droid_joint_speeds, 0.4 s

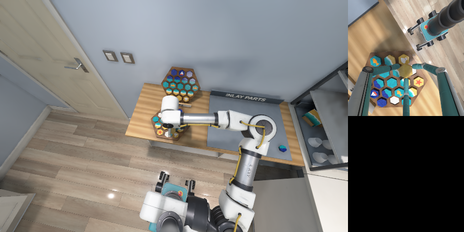R joints 117 12 -92 114 111 -85 -21, 439 109 81, -1 -2 -100, -53 85 -2, 43, tips 0 -28 199, 23 13 200, -25 15 199. Torso joints 272. Base. Camera 131 13 879, 46 13 -88, 26 -97 0

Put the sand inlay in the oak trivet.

[-0.04, -0.12, 0.00, -0.09, -0.04, 0.01, 0.04, 0.80, 0.000, 0.005, 0.001, -0.004, -0.003, -0.002, 0.000, 0.000, 0.000, 0.000, 0.000, 0.000, 0.000]
